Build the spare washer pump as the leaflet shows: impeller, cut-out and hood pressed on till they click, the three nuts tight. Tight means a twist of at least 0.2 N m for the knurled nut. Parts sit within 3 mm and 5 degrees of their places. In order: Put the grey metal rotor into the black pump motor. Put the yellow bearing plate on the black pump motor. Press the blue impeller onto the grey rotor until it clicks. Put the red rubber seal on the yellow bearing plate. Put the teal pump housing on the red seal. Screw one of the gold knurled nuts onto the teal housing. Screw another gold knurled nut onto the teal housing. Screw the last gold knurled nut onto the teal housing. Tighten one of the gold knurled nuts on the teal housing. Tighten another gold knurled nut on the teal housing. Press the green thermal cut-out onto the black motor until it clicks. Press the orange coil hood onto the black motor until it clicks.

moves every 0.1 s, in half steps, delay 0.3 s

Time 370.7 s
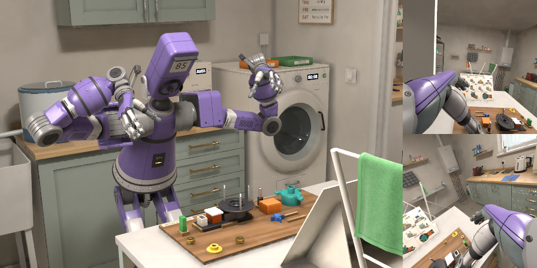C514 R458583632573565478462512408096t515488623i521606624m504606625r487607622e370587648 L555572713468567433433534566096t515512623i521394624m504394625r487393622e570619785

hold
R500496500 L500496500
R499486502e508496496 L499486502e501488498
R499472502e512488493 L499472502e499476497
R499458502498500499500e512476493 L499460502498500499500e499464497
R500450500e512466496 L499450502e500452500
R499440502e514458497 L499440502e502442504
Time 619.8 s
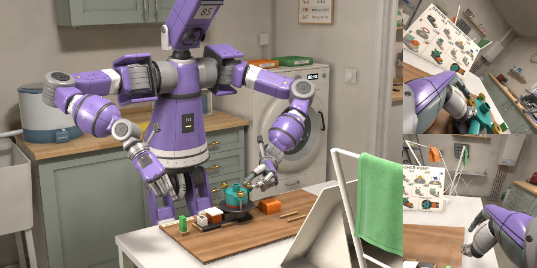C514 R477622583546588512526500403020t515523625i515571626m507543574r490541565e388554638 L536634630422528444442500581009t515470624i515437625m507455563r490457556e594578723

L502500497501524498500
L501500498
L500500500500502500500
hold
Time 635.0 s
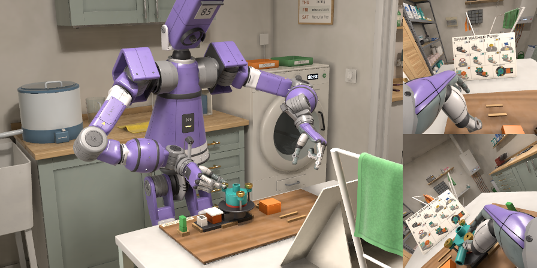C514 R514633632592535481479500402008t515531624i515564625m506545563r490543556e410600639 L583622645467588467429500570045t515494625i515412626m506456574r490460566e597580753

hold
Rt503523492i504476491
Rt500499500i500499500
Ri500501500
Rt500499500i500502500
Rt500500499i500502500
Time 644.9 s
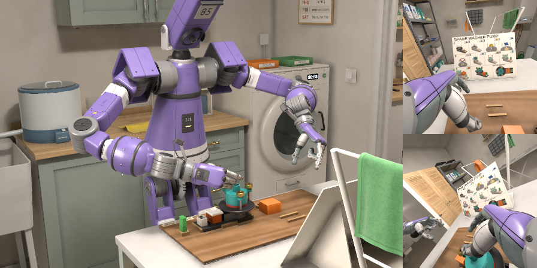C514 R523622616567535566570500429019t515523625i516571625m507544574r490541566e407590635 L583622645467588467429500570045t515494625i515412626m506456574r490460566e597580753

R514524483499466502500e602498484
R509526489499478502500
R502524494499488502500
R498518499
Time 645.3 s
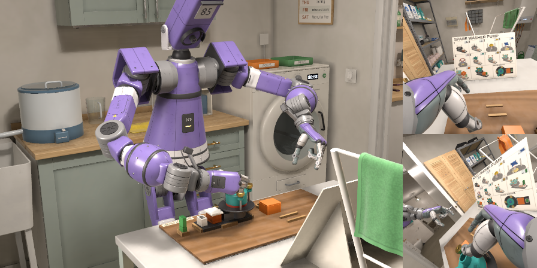C514 R526623611539534586591500458019t515523625i516571625m507544574r490541566e430593628 L583622644467588467429500570045t515494625i515412626m506456574r490460566e597580753

hold
R500504500500500500500
hold
hold
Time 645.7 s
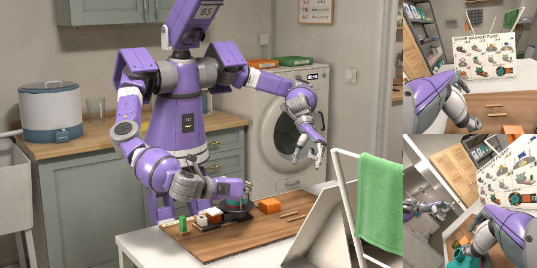C514 R526627610533534588594500465019t515523625i516571625m507544574r490541566e441593628 L583622644467588467429500570045t515494625i515412626m506456574r490460566e597580753

hold
R500502500
R501508498
R501520498
R503528500
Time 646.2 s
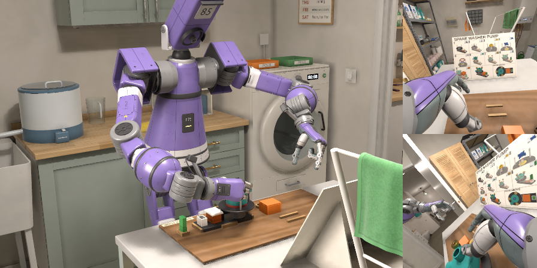C514 R526627610532534588594500465019t515523625i516571625m507544574r490541566e441593628 L583622644467588467429500570045t515494625i515412626m506456574r490460566e597580753

R500526500
R500518500
R500510500
hold
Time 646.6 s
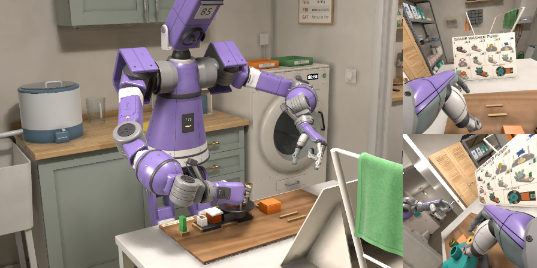C514 R527631610532534588594500465019t515523625i516571625m507544574r490541566e444594629 L583622645467588467429500570045t515494625i515412626m506456574r490460566e597580753

hold
hold
hold
Rt500506500i499496500
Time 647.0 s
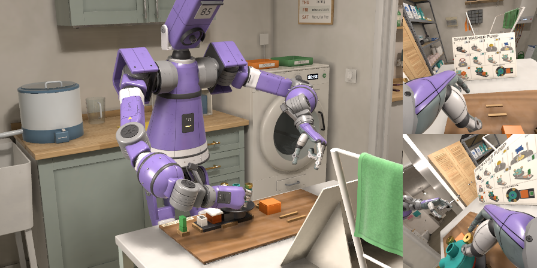C514 R527633610532534588594500465019t515523625i516571625m507544574r490541566e445595629 L583622645467588467429500570045t515494625i515412626m506456574r490460566e597580753

R499502502
Rt500506500i500495500
Rt500505500i500495500
Rt500500499i501495500
Rt500501500i500499500
Rt501518495i502484495m500500498r500500499
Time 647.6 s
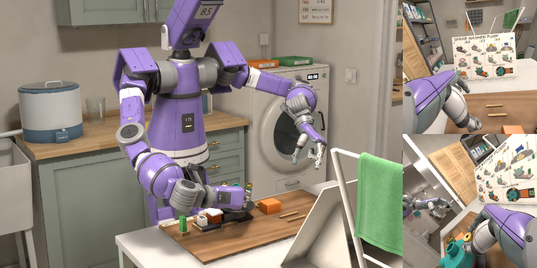C514 R526633610532534588594500465013t515528625i515568625m507544574r490541566e445595629 L583622645467588467429500570045t515494625i515412626m506456574r490460566e597580753

Rt504534486i506469486m500500497r500500497
Rt506545476i509459477m500500497
Rm500500497r500500497
R498500499500508500500m500500497r500500497
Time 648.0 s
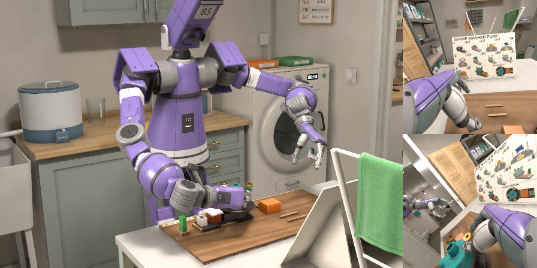C514 R527633610532534588594500465010t515529625i515565625m507544574r490541566e445595629 L583622644467588467429500570045t515494625i515412626m506456574r490460566e597580753

R497500500500524500500i509459477m500500497
R494500501500536500500m500500497r500500497e404526518
R493500502500542500500
R494500501500542500500t506542477i509459476m500500497r500501497
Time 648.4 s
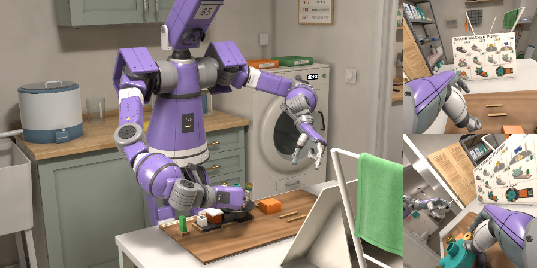C514 R526634610536535587593500462007t515531624i515564625m507544570r490541561e443596630 L583622645467588467429500570045t515494625i515412626m506456574r490460566e597580753

R496498502500542500500
R495498503501542498500i509458476m500500497r500501498
R495500503501542498500
R496500502501534498500m500501498r500501498
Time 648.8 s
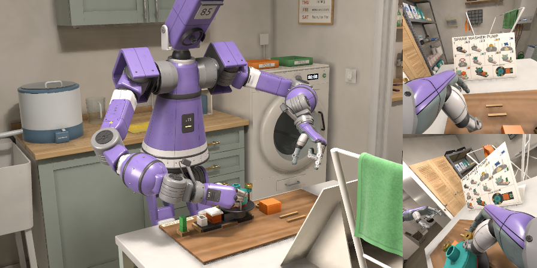C514 R526633610558535574579500438007t515532624i515564625m507544566r490541558e425600634 L583621645467588466429500570045t515494625i515412626m506456574r490460566e597580753

hold
R500500497500506500500
hold
hold
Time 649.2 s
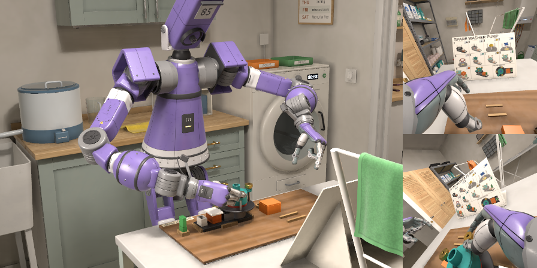C514 R526633611575534557561500421007t514533624i515565625m507544564r490542556e413600638 L583621645467588466429500570045t515494625i515412626m506456574r490460566e597580753

hold
R498500499500516500500
R499500502500532500500
R498500503500540500500
R498500503498538499500
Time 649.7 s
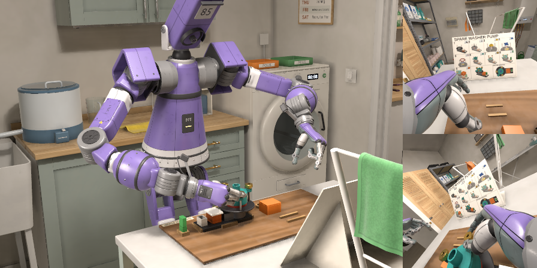C514 R526633611575534557560500420007t514533624i515565625m507545563r490543556e412600638 L583622645467588467429500570045t515494625i515412626m506456574r490460566e597580753

R497500500500526500500
hold
Rt507540478m500500499
hold
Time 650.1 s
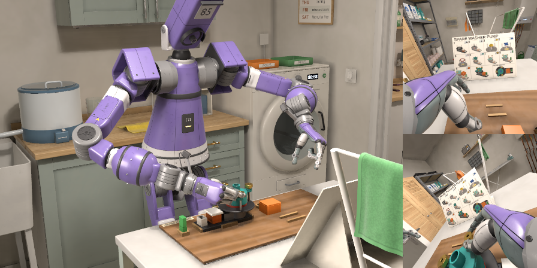C514 R526633611586534537540500408007t514533624i515565625m507545563r490543556e408596638 L583622645467588466429500570045t515494625i515412626m506456574r490460566e597580753

hold
Rt503522492i504476491
Rt500501500i500499500m500500501
Rt500499500i500501500
Rt500499500i500502500
Rt500500499i500502499
Rt500499499i500503500
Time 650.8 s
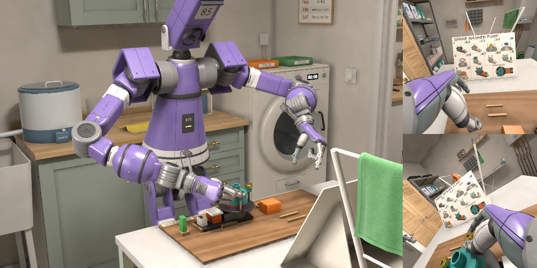C514 R526633611588534534536501407008t514532624i515565625m507545562r490543556e407594637 L583622645467588467429500570045t515494625i515412626m506456574r490460566e597580753

Rt501493499i500505500m500499504r500499504
Rt501492500i500503500m500500506r500498506
Rt501494501i500501500m499500506r500497507
Rt501499501m499500506r500499506
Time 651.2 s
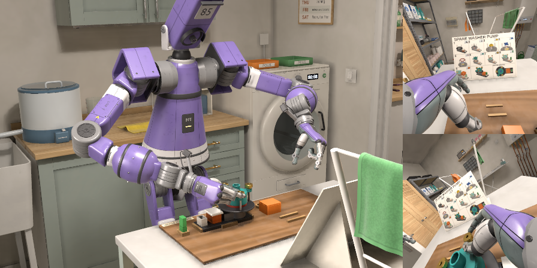C514 R525633611588534533535501406013t514529624i515568625m507545563r490543556e407594637 L583622645467588467429500570045t515494625i515412626m506456574r490460566e597580753

R503500500498490499500m500500502r500500504
R504500495498476499500m500500502r500500503
R502502494500466500500m500500502e517532514
R501500493502460501500r500500501
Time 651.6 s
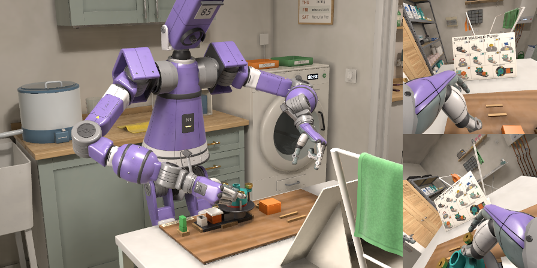C514 R526633611588534533535501406021t515521624i515571625m506544570r490540563e407594637 L583622644467588467429500570045t515494625i515412626m506456574r490460566e597580753

R503498492500460500500m500500502
R505500494500460500500
R505500497500460500500m500500501
R505498497499460502500
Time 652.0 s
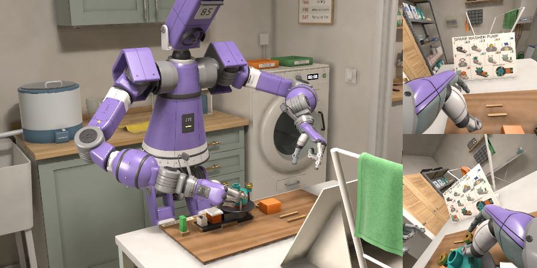C514 R526633611579534551554500416020t515523624i515571625m506544573r490540566e411600639 L583622645467588467429500570045t515494625i515412626m506456574r490460566e597580753

R505500497499460502500
R507500495500458500500
R507500495500460500500
R507500498500460500500
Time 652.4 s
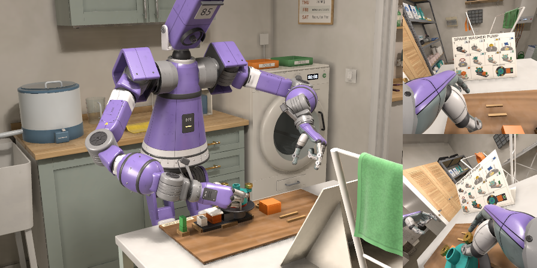C514 R526633610562534571575500434020t515523624i515571625m506544574r490540566e421601636 L583622645467588467429500570045t515494625i515412626m506456574r490460566e597580753

R504500498499468502500
hold
hold
R499500502500498500500
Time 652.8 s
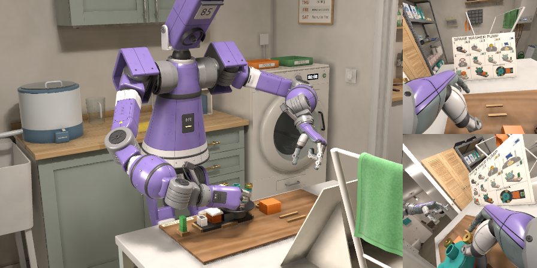C514 R526633610540534585591500458020t515523624i515571625m506544574r490540566e439599631 L583622644467588467429500570045t515494625i515412626m506456574r490460566e597580753

hold
hold
hold
hold
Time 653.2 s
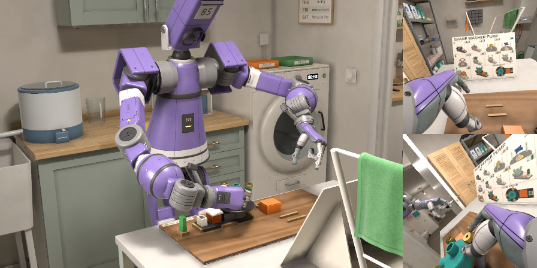C514 R526633610533535588594500465020t515523624i515571625m506544574r490540566e445597630 L583622644467588467429500570045t515494625i515412626m506456574r490460566e597580753

Rt500503500i500497500
Rt500505500i500495500
Rt500505500
Rt500505500i500495500
Rt500504500i500495500
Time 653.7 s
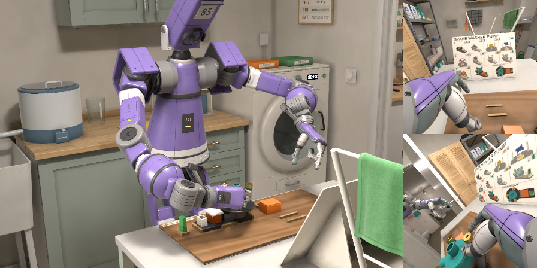C514 R526633610532534588594500465019t515523624i515571625m506544574r490540566e445597630 L583622645467588467429500570045t515494625i515412626m506456574r490460566e597580753

Rt499500500i500495500
Rt500509498i501491498
Rt502526490i504475490m500500497r500500497
R500500500t505540480i508462479
Rt506543477i509460476m500500497r500500497
R498500496500504500500t506543477i509460476m500500497r500500497
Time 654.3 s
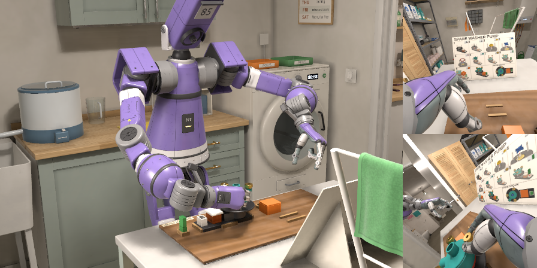C514 R526633610532534588594500465012t515528625i515565626m506544574r490540566e445597630 L583622645467588467429500570045t515494625i515412626m506456574r490460566e597580753

R497500495500516500500i509460477m500500497r500500497
R495500496500530500500m500500497r500500497
R493498499500540500500m500500497r500500497
R493498499500540500500
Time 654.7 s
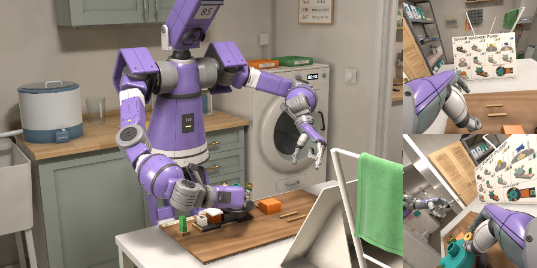C514 R527633611532534588594500466008t515531624i515563625m506544571r490540563e445597630 L583622645467588467429500570045t515494625i515412626m506456574r490460566e597580753

R494498498500528500500t506541478i509459476m500500497r500501497
hold
Rt506540479i509458476m500500497
Rm500501498r500501499
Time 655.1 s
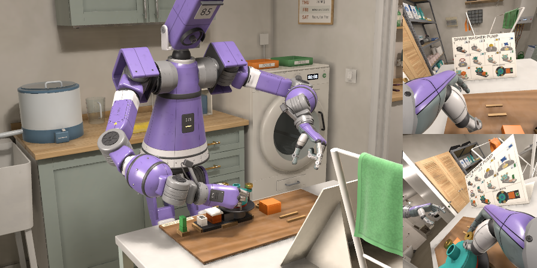C514 R526633611549535580585500448007t515532623i515564625m507544567r490540559e428601634 L583622645467588466429500570045t515494625i515412626m506456574r490460566e597580753

hold
hold
R497500495500518500500r500501499
R495500496500530500500
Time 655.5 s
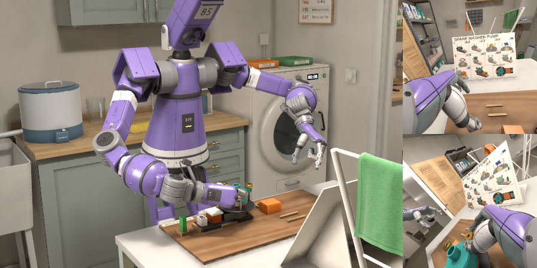C514 R526633611555535576581500441007t515532623i515564625m507545563r490542556e425602635 L583622645467588467429500570045t515494625i515412626m506456574r490460566e597580753

R494498498500526500500
hold
hold
hold
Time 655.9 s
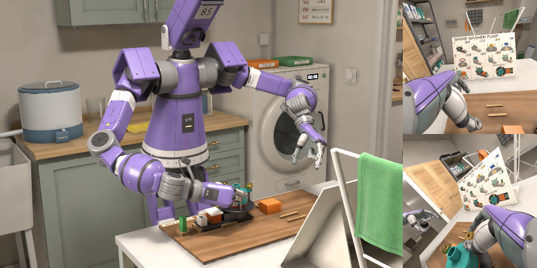C514 R526633611563535569574501432007t515532623i515564625m507545563r490543555e421602636 L583622645467588466429500570045t515494625i515412626m506456574r490460566e597580753

hold
R497500495498518499500e478494505
R495500496498530499500
R494500498500526500500
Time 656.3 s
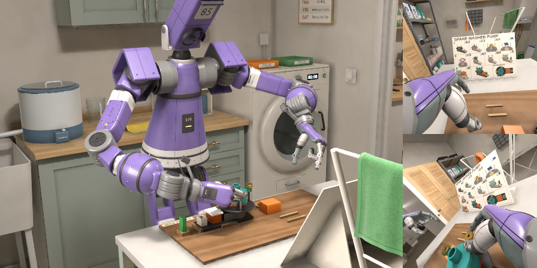C514 R526633611565535568572501431007t514533623i515565625m507545563r490543555e419602637 L583622645467588467429500570045t515494625i515412626m506456574r490460566e597580753

R497500495
Rt508539479i509457475
hold
hold
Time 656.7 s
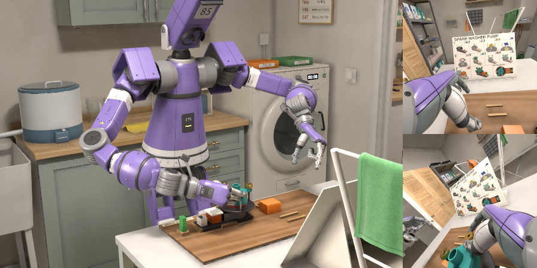C514 R526633611573535559563500422007t514533623i515565625m507545563r490543555e414601639 L583622645467588467429500570045t515494625i515412626m506456574r490460566e597580753

R497500495500518500500
R494500498500534500500
R494498501498542499500
R494498501498542499500
R494498498500528500500
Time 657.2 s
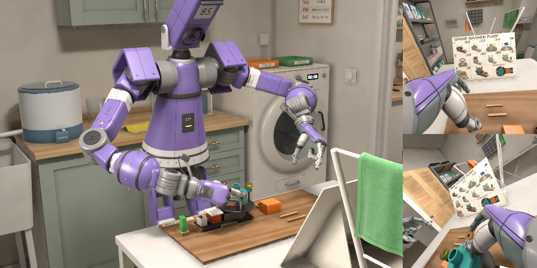C514 R526634611575535556560501420007t515533623i516564625m507545563r490543555e413601639 L583622645467588467429500570045t515494625i515412626m506456574r490460566e597580753

hold
hold
hold
hold
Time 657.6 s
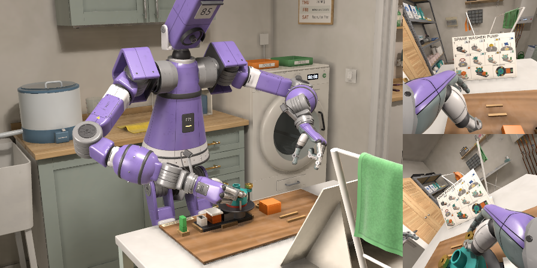C514 R526633612587535536538500408007t514533623i516565625m507545563r490543555e408594636 L583622645467588467429500570045t515494625i515412626m506456574r490460566e597580753

Rt504521492i504476491
Rt500501500i500500501
Rt500499500i499501500
Rt500499500i499501500
Rt500499499i500501499
R500500497t500499499i500502499
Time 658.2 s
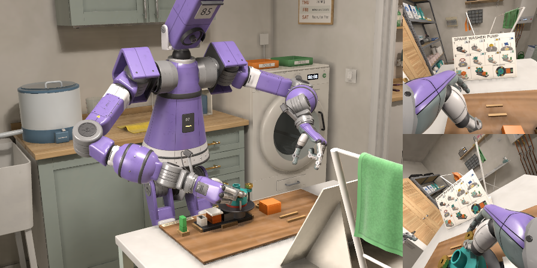C514 R526634611587535536538501407008t515532623i517566626m507545563r490543555e408594636 L583622645467588467429500570045t515494625i515412626m506456574r490460566e597580753

Rt500494500i499506500m500499504r500499504
Rt500493501i499504500m500500506r500499505
Rt501494501i500501500m500500506r500500507
Rt501498501i500499500m500500506r500499506
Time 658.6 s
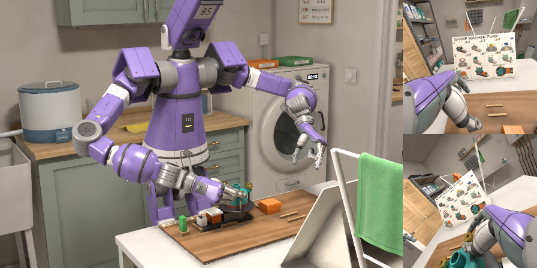C514 R526633611587535535537501407013t514528623i516568625m507545563r490543555e408593636 L583622644467588467429500570045t515494625i515412626m506456574r490460566e597580753

R503500500498492499500m500499505r500499505
R502498497498480499500t500501500r500498503
R499502494500472500500r500499502
R499500494502468501500m499500501
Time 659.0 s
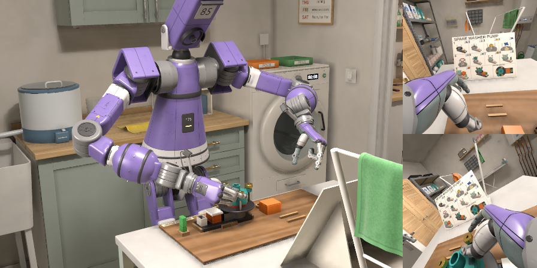C514 R526633611587535535537500407021t515522624i515571625m507544570r490542562e408593636 L583622644467588467429500570045t515494625i515412626m506456574r490460566e597580753

R502500494500466500500
R505498494500466500500
R504500495500466500500m500500501
R504500495500466500500
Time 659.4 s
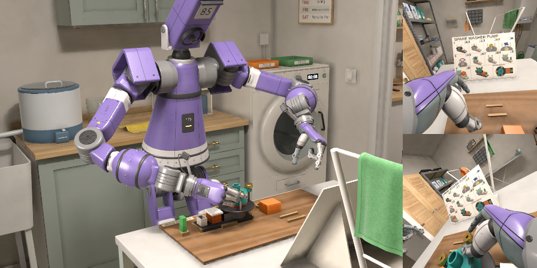C514 R526633610580535549552500415020t515523624i515571626m507544573r490540566e410601641 L583622645467588467429500570045t515494625i515412626m506456574r490460566e597580753

R504500495500468500500
R505500497500468500500
R504498498500474500500
R503500500500484500500
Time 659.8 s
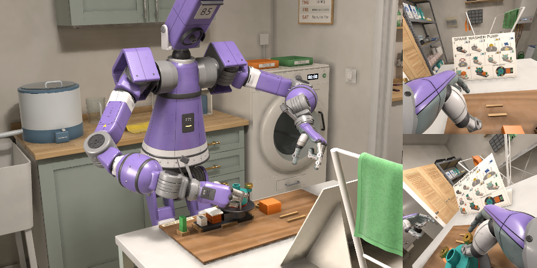C514 R526633610566535567571500430020t515523624i515571626m506543574r490540566e419604639 L583622645467588467429500570045t515494625i515412626m506456574r490460566e597580753

hold
hold
hold
hold
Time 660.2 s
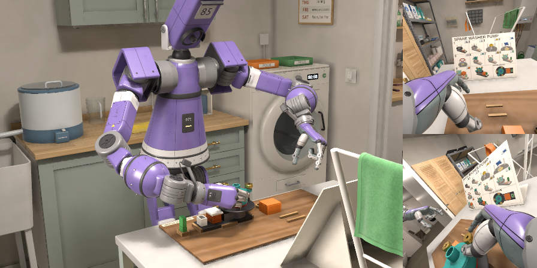C514 R526633610553534577582500443019t515523624i515571626m506543574r490540566e428603636 L583622644467588467429500570045t515494625i515412626m506456574r490460566e597580753

Rt500505500i500495500
R498500499
Rt500505500i500494500
Rt500504500i500494500
Rt500504500i500494500
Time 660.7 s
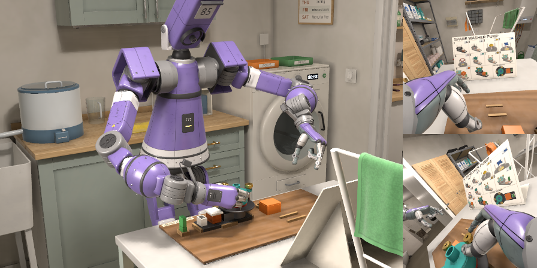C514 R526633610553534578583500444016t515525624i515569626m506543574r490540566e428603636 L583622644467588467429500570045t515494625i515412626m506456574r490460566e597580753

Rt500501500i500497499
Rt501517495i503482494m500500498r500500499
Rt503533486i506467484m500500497r500500497
Rt506543477i509458475
Rm500500497r500500497
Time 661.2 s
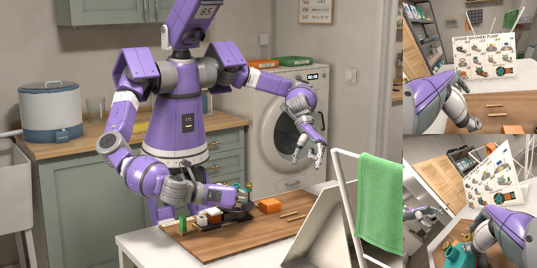C514 R526633610553534578583500444011t515528625i515565626m506543574r490540566e428603636 L583622644467588467429500570045t515494625i515412626m506456574r490460566e597580753

R497500500500510500500t505542478i508458476m500500497r500500497e479498501
R496500502500524500500i509458475m500500497
R495500503500536500500m500500497r500500497
R495500503500538500500
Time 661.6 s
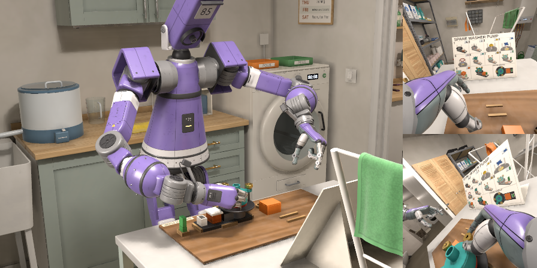C514 R526633610553534577582500443008t515531624i515563625m506544571r490540562e428603636 L583622645467588467429500570045t515494625i515412626m506456574r490460566e597580753

R496500502500532500500i509457475m500500497r500501497
hold
Rt507539480i509455474m500500497r500501498
hold
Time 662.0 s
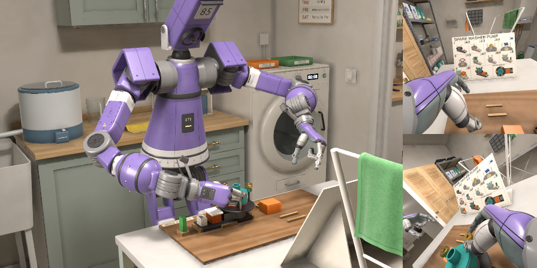C514 R525633610569535563567500426007t514532623i515565625m506544568r490540559e417603639 L583621645467588466429500570045t515494625i515412626m506456574r490460566e597580753

Rt508538480m500501498r500501499
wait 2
R501502498500518500500m500501499r500501499
R499502502500530500500
R499500502500526500500
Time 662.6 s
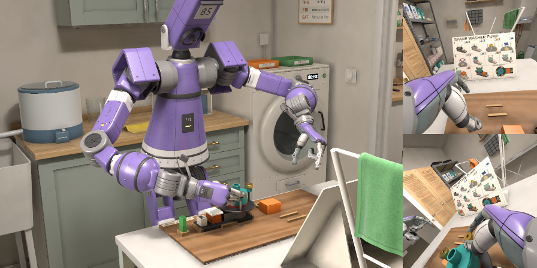C514 R525633611572535561564500424007t514533623i516565626m506545564r490542557e415603640 L583622645467588467429500570045t515494625i515412626m506456574r490460566e597580753

hold
hold
hold
hold
